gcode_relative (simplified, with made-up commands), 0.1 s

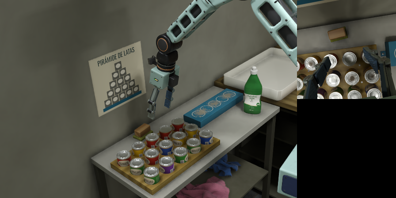R 618 -22 137, 24 0 -97, -2 -100 0, 87. Camera -126 871 795, 59 -66 -47, -78 -62 -9

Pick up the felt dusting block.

G91 G1 X19.1 Y3.7 Z-10.7 A0.0 B-1.3 C-0.3 S87.4
